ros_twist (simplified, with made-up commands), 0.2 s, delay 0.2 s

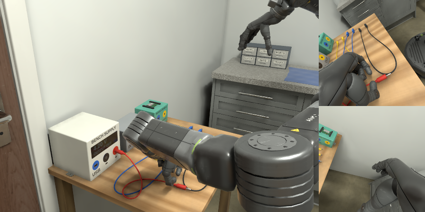R 433 -56 303, 0 0 -100, 100 0 0, 96, tips 15 -12 123, 21 106 124, 4 106 125, -13 107 122, -28 104 102. L 336 428 22, -13 -6 -99, -42 91 0, 7, tips 18 -31 106, 18 -63 108, 7 -43 75, -10 -40 66, -22 -39 59. Base. Camera -91 867 501, 69 -61 -39, -66 -75 1

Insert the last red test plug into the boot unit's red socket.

right_twist: {linear: {x: 0.000, y: 0.000, z: 0.000}, angular: {x: 0.00, y: 0.00, z: 0.00}}
right_gripper: {position: 0.096}
right_thumb: {thumb_x: 0.000, thumb_y: 0.000, thumb_z: 0.000}
right_index: {index_x: 0.000, index_y: 0.000, index_z: 0.000}
right_middle: {middle_x: 0.000, middle_y: 0.000, middle_z: 0.000}
right_ring: {ring_x: 0.000, ring_y: 0.000, ring_z: 0.000}
right_little: {little_x: 0.000, little_y: 0.000, little_z: 0.000}
left_twist: {linear: {x: 0.004, y: 0.007, z: -0.066}, angular: {x: 0.00, y: 0.00, z: 0.00}}
left_gripper: {position: 0.007}
left_thumb: {thumb_x: 0.000, thumb_y: 0.000, thumb_z: 0.000}
left_index: {index_x: 0.000, index_y: 0.000, index_z: 0.000}
left_middle: {middle_x: 0.000, middle_y: 0.000, middle_z: 0.000}
left_ring: {ring_x: 0.000, ring_y: 0.000, ring_z: 0.000}
left_little: {little_x: 0.000, little_y: 0.000, little_z: 0.000}
cmd_vel: {linear: {x: 0.000, y: 0.000}, angular: {z: 0.00}}
